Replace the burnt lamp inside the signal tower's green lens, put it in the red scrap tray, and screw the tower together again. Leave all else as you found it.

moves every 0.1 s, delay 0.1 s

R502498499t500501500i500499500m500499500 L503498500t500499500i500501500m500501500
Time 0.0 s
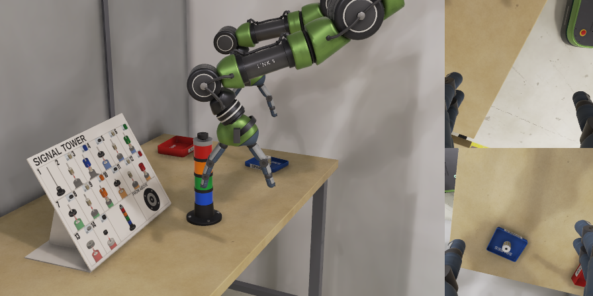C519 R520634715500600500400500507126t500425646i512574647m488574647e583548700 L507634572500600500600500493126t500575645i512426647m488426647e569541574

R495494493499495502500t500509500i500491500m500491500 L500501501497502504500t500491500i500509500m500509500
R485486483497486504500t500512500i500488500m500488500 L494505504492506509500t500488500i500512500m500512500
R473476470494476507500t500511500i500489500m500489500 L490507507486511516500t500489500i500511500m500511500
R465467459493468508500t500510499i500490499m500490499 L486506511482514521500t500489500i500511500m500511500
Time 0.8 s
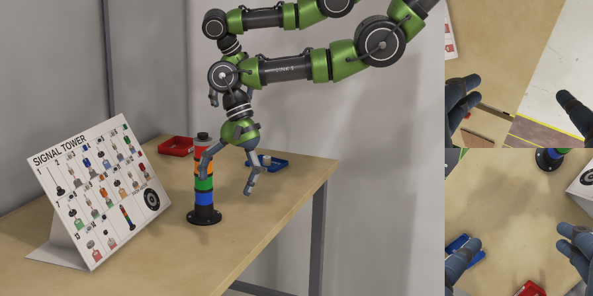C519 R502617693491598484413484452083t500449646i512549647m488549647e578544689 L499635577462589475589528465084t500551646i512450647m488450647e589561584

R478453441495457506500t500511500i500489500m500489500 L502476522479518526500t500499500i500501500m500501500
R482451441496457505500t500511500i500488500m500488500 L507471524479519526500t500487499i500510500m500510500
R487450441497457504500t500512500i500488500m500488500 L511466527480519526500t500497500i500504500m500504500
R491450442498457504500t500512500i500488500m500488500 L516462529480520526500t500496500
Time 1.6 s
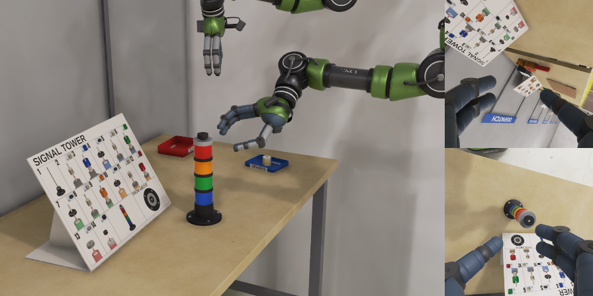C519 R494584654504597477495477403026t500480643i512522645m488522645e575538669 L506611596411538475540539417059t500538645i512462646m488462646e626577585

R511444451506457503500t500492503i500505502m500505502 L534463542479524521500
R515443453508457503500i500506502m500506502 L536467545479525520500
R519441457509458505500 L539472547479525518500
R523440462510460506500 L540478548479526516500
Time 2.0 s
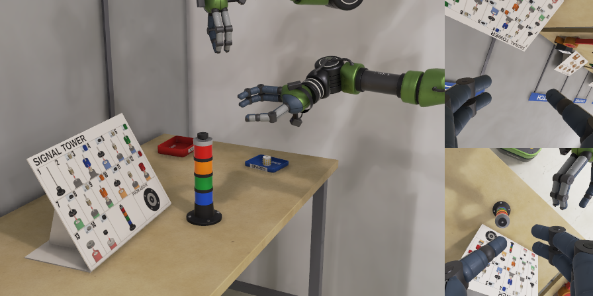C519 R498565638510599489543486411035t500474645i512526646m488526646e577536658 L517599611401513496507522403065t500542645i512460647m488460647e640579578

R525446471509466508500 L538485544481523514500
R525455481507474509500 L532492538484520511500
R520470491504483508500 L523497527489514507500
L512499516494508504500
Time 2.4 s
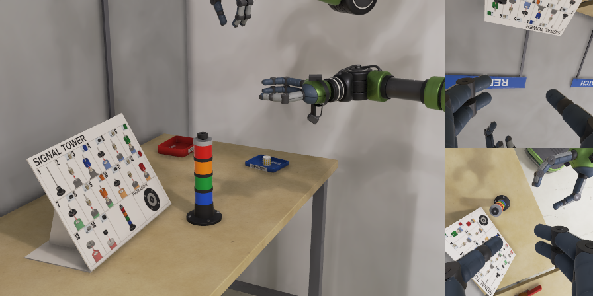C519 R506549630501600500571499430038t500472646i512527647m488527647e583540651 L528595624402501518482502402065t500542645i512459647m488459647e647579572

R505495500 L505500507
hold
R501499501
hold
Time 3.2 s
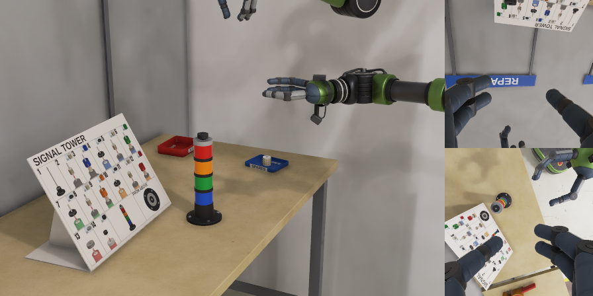C519 R507548630500600500573500432038t500472646i512527647m488527647e584540651 L529595626402500521479500402065t500542645i512459647m488459647e648579571

hold
hold
hold
hold
B503495503
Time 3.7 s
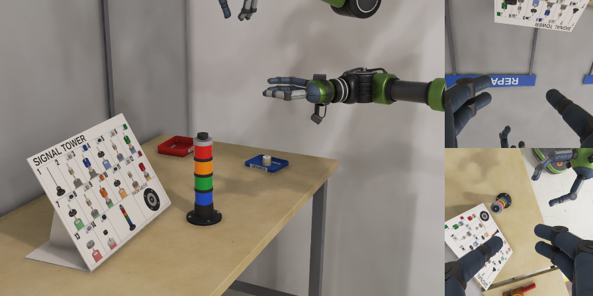C519 R507548630500600500573500432038t500472646i512527647m488527647e584541651 L529594626402500521479500402065t500542645i512459647m488459647e648579571

B510484509
L501500502 B518471517
B525460523
B530452527
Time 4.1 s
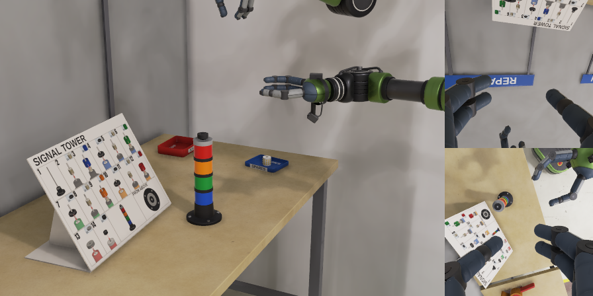C519 R502547633500600501576501435038t500472646i512527647m488527647e577541658 L525594629401500516484501401065t500542645i512459647m488459647e644579582

B533449528
B532451528
B528456525
B522465521
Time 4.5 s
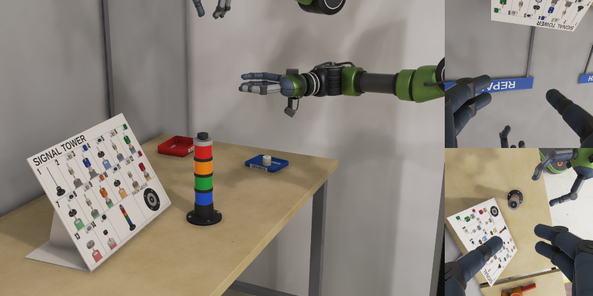C519 R488548644501600500581499441038t500472646i512527647m488527647e563540672 L511595642400500508492500400065t500542645i512459647m488459647e636579601

B514477514
B506491506
hold
hold
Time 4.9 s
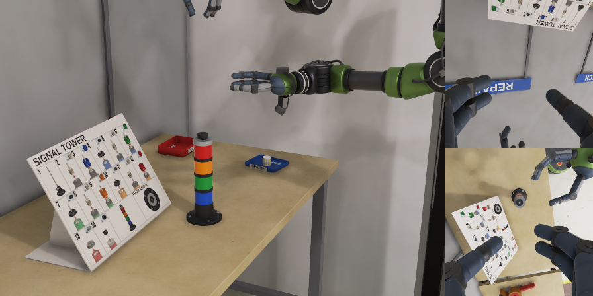C519 R486548644500600500582500443038t500472646i512527647m488527647e559541675 L509595643400500506494500400065t500542645i512459647m488459647e634579606

hold
hold
hold
hold
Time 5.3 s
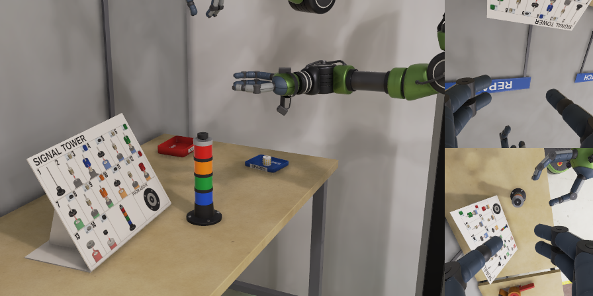C519 R486548643500600500582500443038t500472646i512527647m488527647e559540675 L509594642400500506494500400065t500542645i512459647m488459647e634579606

hold
hold
hold
hold
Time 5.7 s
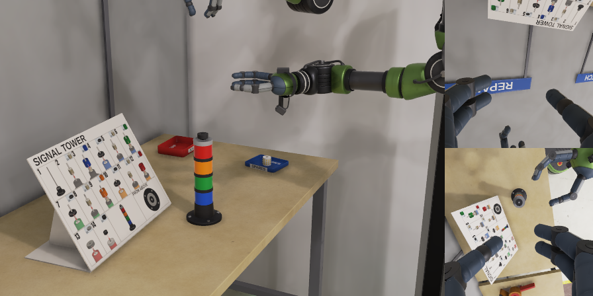C519 R486548644500600500582500443038t500472646i512527647m488527647e559541675 L509595643400500506494500400065t500542645i512459647m488459647e634579606

hold
hold
hold
hold
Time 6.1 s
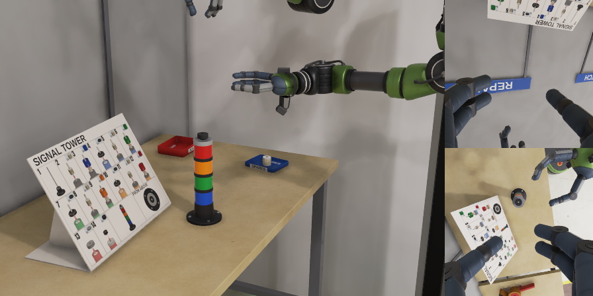C519 R486548644500600500582500443038t500472646i512527647m488527647e559541675 L509595642400500506494500400065t500542645i512459647m488459647e634579606

hold
hold
hold
hold
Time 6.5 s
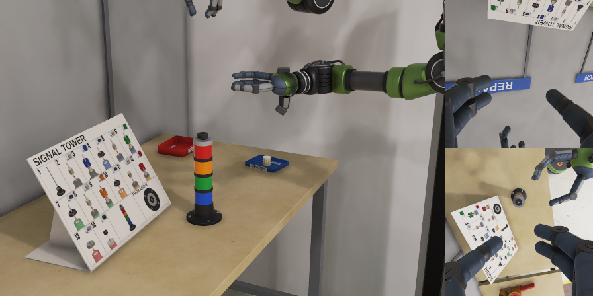C519 R486548644500600500582500443038t500472646i512527647m488527647e559541675 L509594642400500506494500400065t500542645i512459647m488459647e634579606

R501502501 L501502501
R501506501e499506500 L501506501e499506501
R502512501e499512500 L501511501e499513501
R502517501e499518500 L501517501e500520500
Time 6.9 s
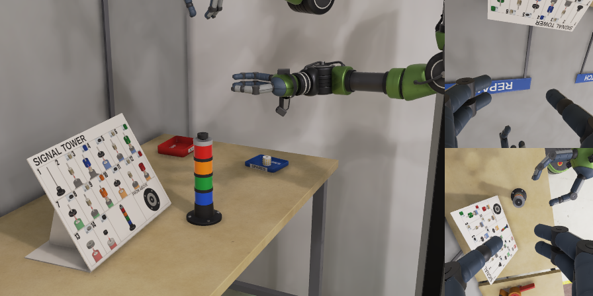C519 R486550644500600500582500443038t500472646i512527647m488527647e559542675 L509596643400500506494500400065t500542645i512459647m488459647e634580606

R502522501e499523500 L501523501e499524501
R501528501e500526501 L501529500e499526501
R501532501e501529501 L501532500e498527501
R501530501e500528501 L501530501e499527501
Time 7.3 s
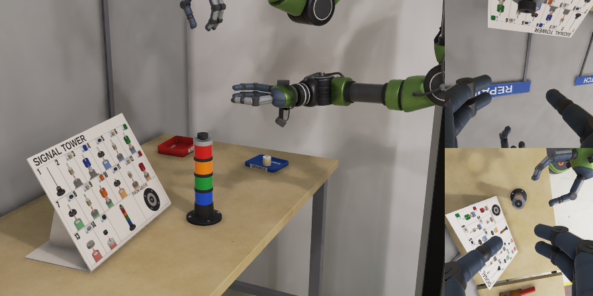C519 R486559644500600500582500443038t500472646i512527647m488527647e559551676 L509606642400500506494500400065t500542645i512459647m488459647e634588606

R501529501e500527501 L501529501e499527501
R501526501e499526500 L501525501e499527501
R502526501e499526500 L502526501e500527500
R502526501e499526500 L501526501e500527500
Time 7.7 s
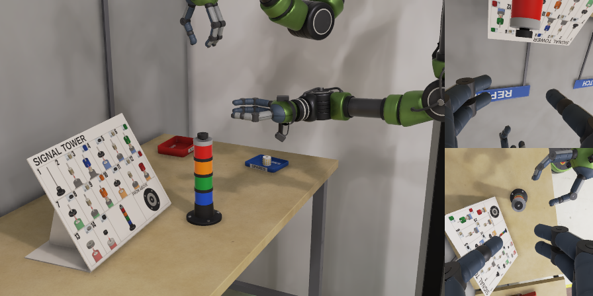C519 R486568644500600500582500443038t500472646i512527647m488527647e559560676 L509615643400500506494500400065t500542645i512459647m488459647e634597606

R502525501e499526500 L501526501e500527500
R501526501e499526500 L501526500e499527501
R501527501e499526500 L501527500e499527501
R501526501e499526500 L501526500e499527500
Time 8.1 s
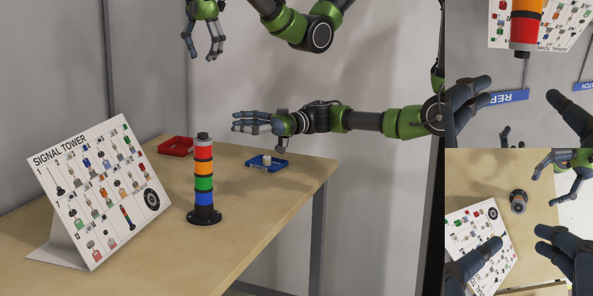C519 R486577644500600500582500443038t500472646i512527647m488527647e559569676 L509624642400500506494500400065t500542645i512459647m488459647e634606606

R501527501e499526500 L501527501e499527501
R501525500e499526500 L501525501e499527501
R501526500e499526500 L501526501e499527501
R501525501e499526500 L501525501e499527500
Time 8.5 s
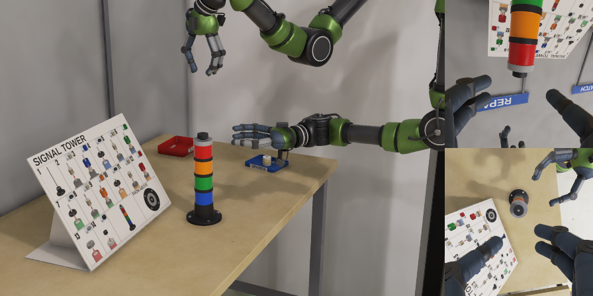C519 R486586644500600500582500443038t500472646i512527647m488527647e559578676 L509633643400500506494500400065t500542645i512459647m488459647e634616606

R501526501e499526500 L501526501e500527500
R501526501e499527500 L501526501e499527501
R502526501e499527500 L501527501e499527500
R502526501e499526500 L501526500e500527500
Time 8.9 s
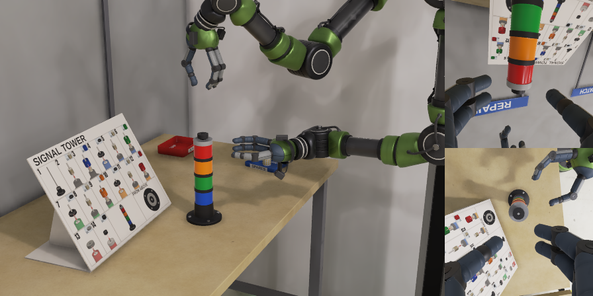C519 R486595644500600500582500443038t500472646i512527647m488527647e559587676 L509642643400500506494500400065t500542645i512459647m488459647e634625606

R502525501e499526500 L501525500e500527500
R501526501e499526500 L501525500e500527500
R501524501e499525500 L501524501e500527500
R501520501e498523499 L501521501e500527500
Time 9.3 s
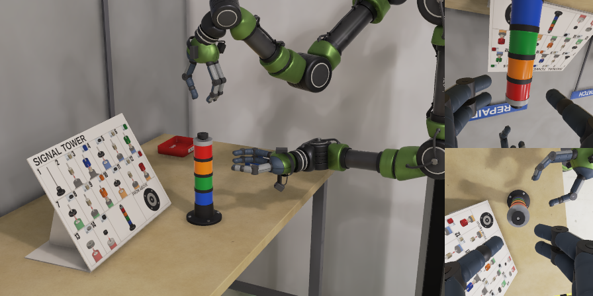C519 R486604644500600500582500443038t500472646i512527647m488527647e559596676 L509651642400500506494500400065t500542645i512459647m488459647e634634606

R501515501e498518499 L501515501e500521500
Re498511499 L501509501e500513500
R501503500
hold
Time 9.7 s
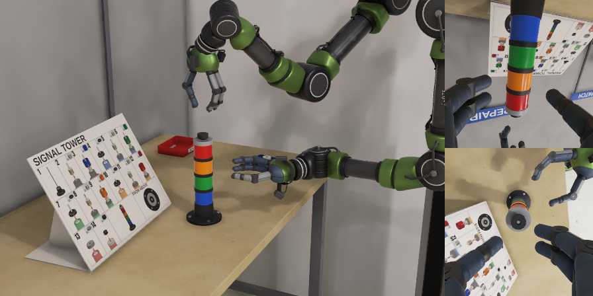C519 R486608644500600500582500443038t500472646i512527647m488527647e559601675 L509655643400500506494500400065t500542645i512459647m488459647e634639606

hold
hold
R500504501500503500500
R499508501500507500500
R499512501500512500500
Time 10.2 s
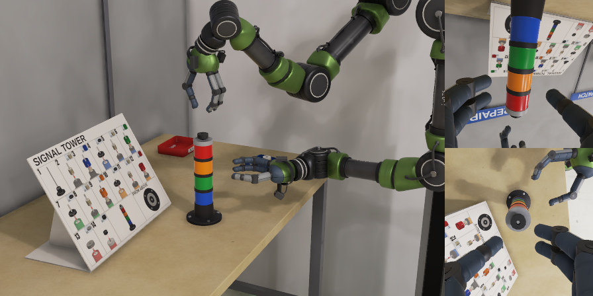C519 R486610644500600500580500440038t500472646i512527647m488527647e559601675 L509655643400500506494500400065t500542645i512459647m488459647e634639606

R500514500500516500500
R500516500500518500500
R501518500500519500500
R500521501500517501500
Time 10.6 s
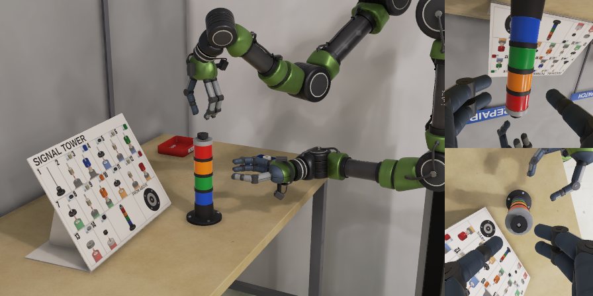C519 R485614644500600500568500426038t500472646i512527647m488527647e559601675 L509655643400500506494500400065t500542645i512459647m488459647e634639606

R501524501500513500500
R501526501500508500500
R501526501
R501523501
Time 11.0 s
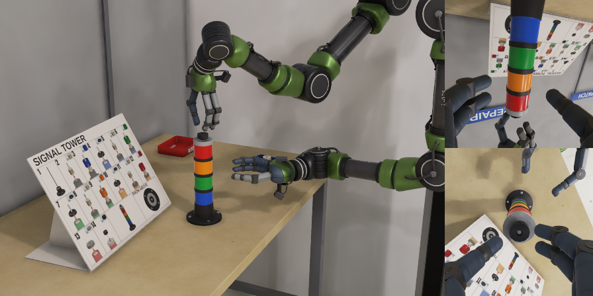C519 R485623644500600500558500419038t500472646i512527647m488527647e560602676 L509655643400500506494500400065t500542645i512459647m488459647e634639606

R501518501 L501499500
R501511501
hold
hold
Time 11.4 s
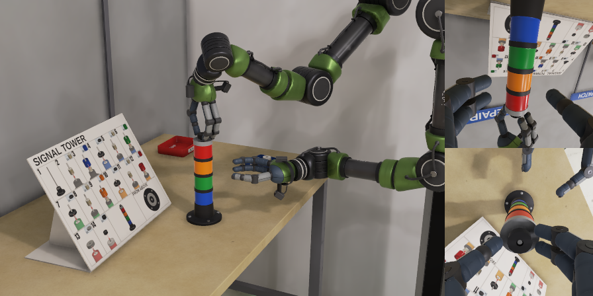C519 R485628644500600500558500419038t500472646i512527647m488527647e561604676 L509655643400500506494500400065t500542645i512459647m488459647e634639606

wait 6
R501500500
R500500500
hold
hold
R501499501
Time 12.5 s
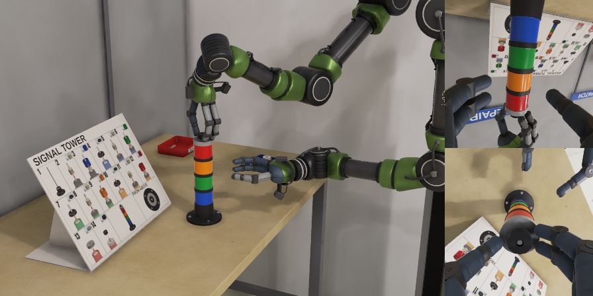C519 R485628644500600500558500419038t500472646i512527647m488527647e561604676 L509655642400500506494500400065t500542645i512459647m488459647e634639606

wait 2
Rt500508500i500492500m500492500
Rt500512500i500488500m500488500
R502498501t500504500i500498500m500498500
Rt500512496i500491497m500491497
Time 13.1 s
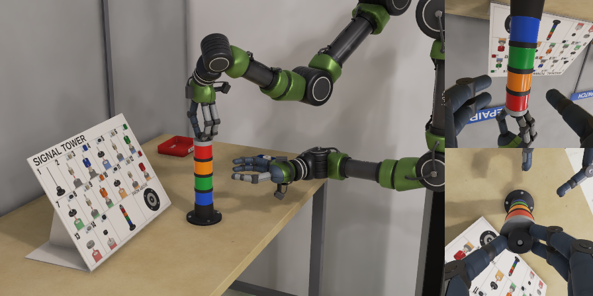C519 R485628644500600500558500419023t500480646i512520647m488519647e561604676 L509655642400500506494500400065t500542645i512459647m488459647e634639606

R501499501t500525487i500479491m500481492
Rt500530484i500475490m500476490
R501499500500491500500t500528485i500478491m500478491
R501498500500474500500t500530483i500476489m500476489
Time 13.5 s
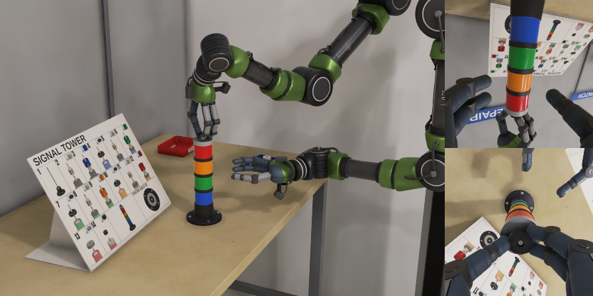C519 R485628644500600500560500420018t500482644i512518646m488517645e561604677 L509655643400500506494500400065t500542645i512459647m488459647e634639606

R502498500500459500500
R502498500500450501500t500528485i500477490m500478490
R502498501500446501500t500531482i500474488m500475488
R502498501500445501500t500535478i500471486m500472486
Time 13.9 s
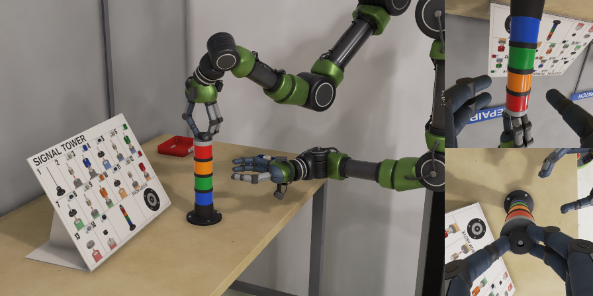C519 R485628644501600500594499467018t500482644i512517645m488517645e565610681 L509655642400500506494500400065t500542645i512459647m488459647e634639606

R502498501500445501500t500536477i500470485m500470485
R502498501499445501500
R502498501499455501500
R502498501499472501500
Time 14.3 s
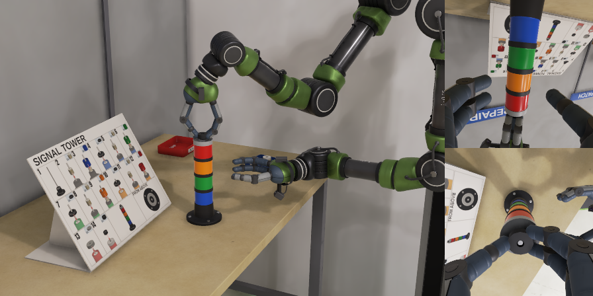C519 R485628643500600500598499519017t500483644i512517645m488516645e566615686 L509655642400500506494500400065t500542645i512459647m488459647e634639606

hold
hold
R502498502500499500500
hold
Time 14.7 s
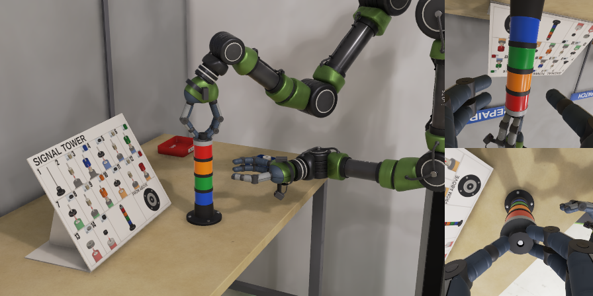C519 R485628643500600500595500530017t500483644i512517645m488517645e566615687 L509655642400500506494500400065t500542645i512459647m488459647e634639606

hold
Rt500520490i500492496m500491496
Rt500480501i500522501m500522501
Rt500456502i500531504m500531504
Rt500454501i500531503m500531503
Rt500458495i500531499m500532499
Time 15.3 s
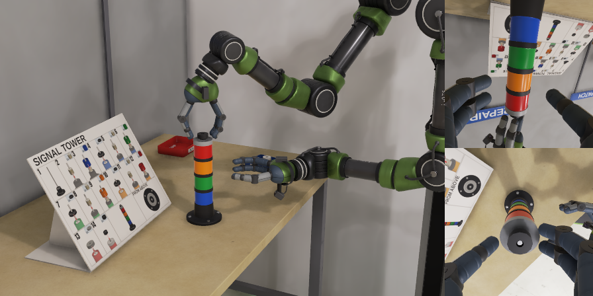C519 R485628644500600500595500530078t500448647i512543649m488542649e566615687 L509655643400500506494500400065t500542645i512459647m488459647e634639606

Rt500488498i500518497m500519497
Rt500502500i500509498m500509498
Rt500509502i500501499m500501499
Rt500507501m500498500
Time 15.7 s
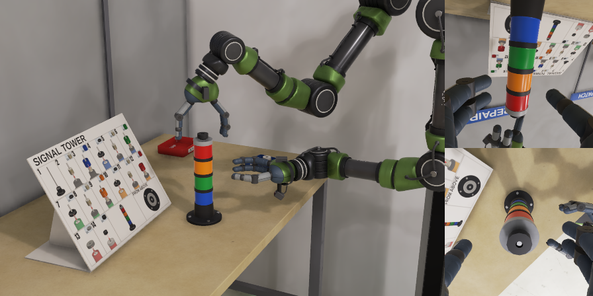C519 R485628644500600500595500530103t500439645i512558647m488559647e566615687 L509655643400500506494500400065t500542645i512459647m488459647e634639606

Ri500499500
hold
hold
R519499504500504500500
R534498506500507500500
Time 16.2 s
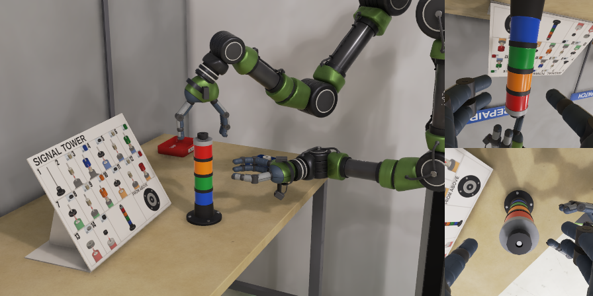C519 R488628644500600500596500528100t500441645i512558647m488558647e567616687 L509655642400500506494500400065t500542645i512459647m488459647e634639606

R540498500500508500500
R535497492500507500500
R529498490500506500500
R526500493500505500500
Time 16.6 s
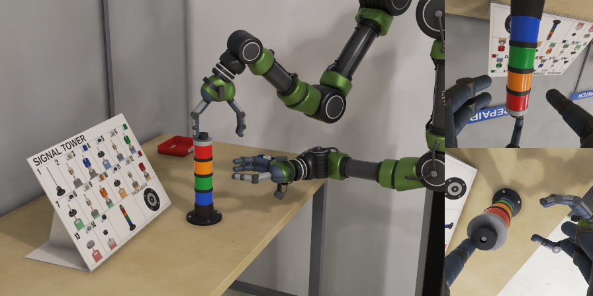C519 R498627643500600500598500521105t500436644i512558647m488558647e574620687 L509655643400500506494500400065t500542645i512459647m488459647e634639606

R525499503500505500500
R522499512500505500500t500508502
R513499521500506499500t500509502
R502500526500507499500t500508502
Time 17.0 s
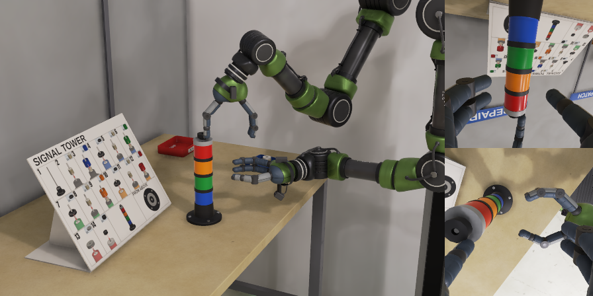C519 R505627643499600499598501517100t500441645i512558647m488558647e578623688 L509655642400500506494500400065t500542645i512459647m488459647e634639606

R490501524501507499500
R482500516500506500500t500500501
R479499503501506500500t500497500
R479499493500505500500t500495499
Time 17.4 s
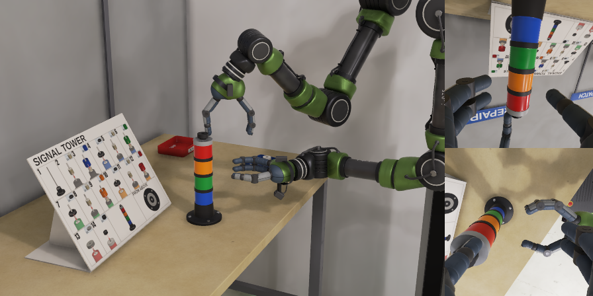C519 R500628650500600500600500510095t500446647i512558647m488558647e576623690 L509655643400500506494500400065t500542645i512459647m488459647e634639606

R484498483500505500500t500493498
R490498476500504501500t500492498
R500498472500504501500
R510499473500503501500
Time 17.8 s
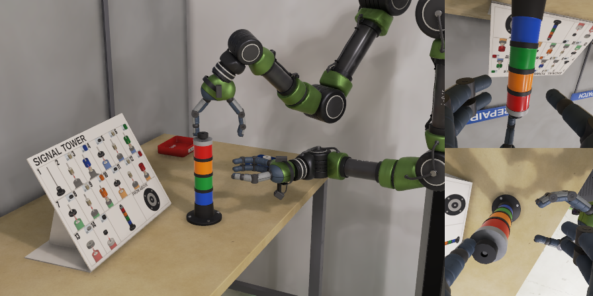C519 R496627644500600500600500503104t500437645i512558647m488558647e572619686 L509655643400500506494500400065t500542645i512459647m488459647e634639606

R519499480500504500500
R524499490499504500500t500504501
R525499501500504500500t500506501
R522499512500504500500t500509502
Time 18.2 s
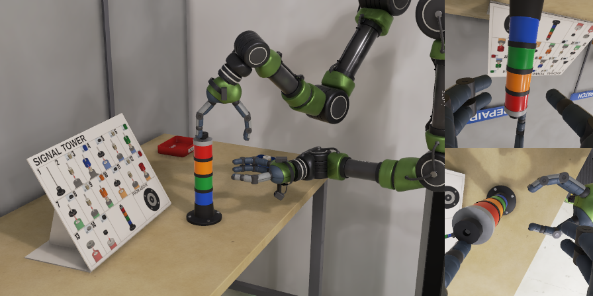C519 R503627638500600499600500499107t500434644i512558647m488558647e575620684 L509655642400500506494500400065t500542645i512459647m488459647e634639606

R514499521500505500500t500510502
R503499527500507500500t500509502
R491501525500508499500
R483500516500507499500
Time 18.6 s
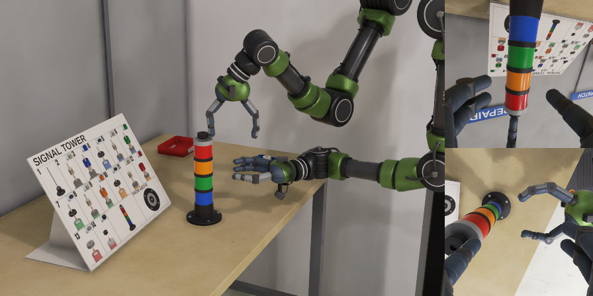C519 R504627645500600499600500494096t500446646i512558647m488558647e577622687 L509655643400500506494500400065t500542645i512459647m488459647e634639606

R478500503501506500500t500497500
R478499493501505500500t500495499
R483499483500505501500t500494499
R490499476500504501500t500493499
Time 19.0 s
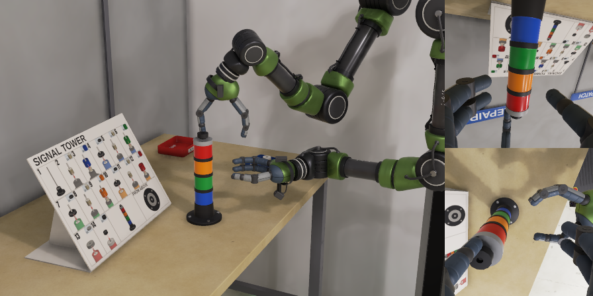C519 R497627646500600500599500486098t500443646i512558647m488558647e573619685 L509655643400500506494500400065t500542645i512459647m488459647e634639606

R500499472500503501500t500496499
R510499473500503500500
R519499481499504500500t500502500
R524498490499504500500t500504501
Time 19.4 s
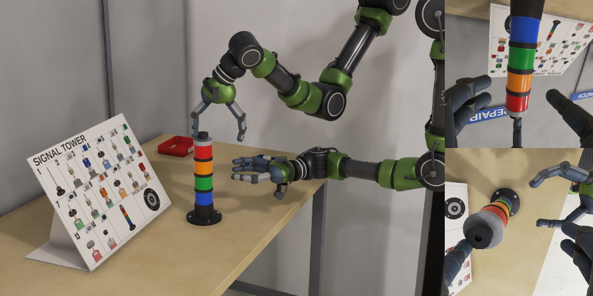C519 R498627636500600500598500481107t500434644i512558647m488558647e572616680 L509655642400500506494500400065t500542645i512459647m488459647e634639606

R525499502500504500500t500506502
R522499512500505500500t500509502
R514499522501506500500t500510502
R504500528501508500500t500507501
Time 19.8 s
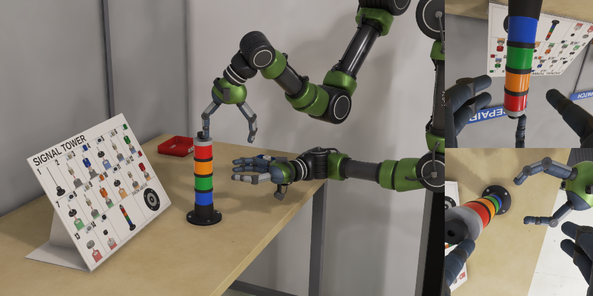C519 R504627637499600500598501479098t500443646i512558647m488558647e576619681 L509655642400500506494501400065t500542645i512459647m488459647e634639606

R491501524500507500500
R483501515500506499500t500498500
R478500503500506499500t500496500
R477499494500505500500t500493499
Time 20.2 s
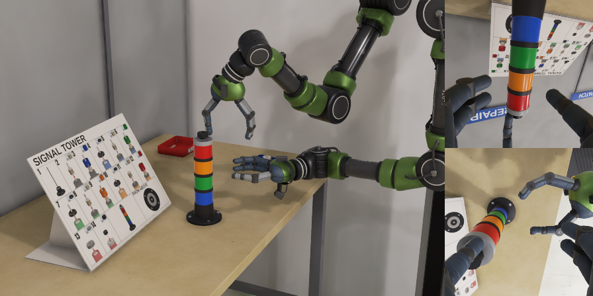C519 R500627644500600500596500471093t500448647i512558647m488558647e574619683 L509655643400500506494500400065t500542645i512459647m488459647e634639606

R482499483500505500500t500492499
R488499475500504501500t500492499
R499499472500503500500
R509499474500503501500
